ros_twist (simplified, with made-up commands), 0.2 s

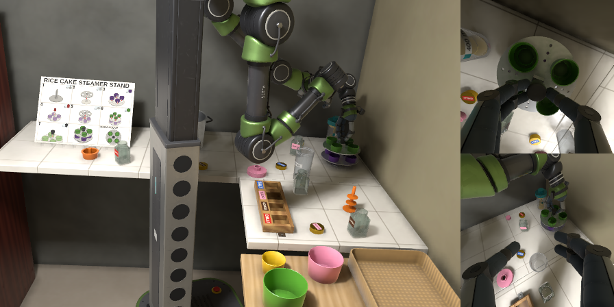R 430 -20 1247, 54 55 -64, 72 -70 0, 54, tips 0 -36 145, 12 35 147, -12 35 146. L 702 112 1027, 0 1 -100, -7 -100 -1, 23, tips 0 21 145, 12 -19 147, -12 -19 146. Base. Camera -481 -1343 1708, 36 84 -41, 93 -37 8

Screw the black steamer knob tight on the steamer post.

right_twist: {linear: {x: 0.000, y: 0.000, z: 0.000}, angular: {x: 0.00, y: 0.00, z: 0.00}}
right_gripper: {position: 0.054}
right_thumb: {thumb_x: 0.000, thumb_y: 0.000, thumb_z: 0.000}
right_index: {index_x: 0.000, index_y: 0.000, index_z: 0.000}
right_middle: {middle_x: 0.000, middle_y: 0.000, middle_z: 0.000}
left_twist: {linear: {x: 0.002, y: 0.000, z: 0.000}, angular: {x: 0.01, y: 0.01, z: -0.15}}
left_gripper: {position: 0.008}
left_thumb: {thumb_x: 0.000, thumb_y: -0.007, thumb_z: -0.005}
left_index: {index_x: 0.000, index_y: 0.006, index_z: -0.003}
left_middle: {middle_x: 0.000, middle_y: 0.005, middle_z: -0.004}
cmd_vel: {linear: {x: 0.000, y: 0.000}, angular: {z: 0.00}}
